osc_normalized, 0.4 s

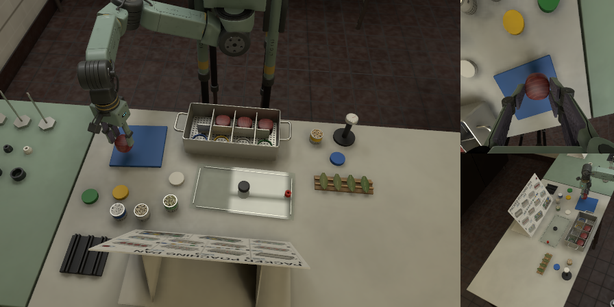R 663 -288 90, 0 0 -100, -28 -96 0, 44. Base. Camera 1271 94 933, -57 -6 -82, -10 99 0

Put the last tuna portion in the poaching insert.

[-0.159, 0.255, 0.257, -0.003, -0.005, -0.440, 0.28, 0.000, 0.000, 0.000]
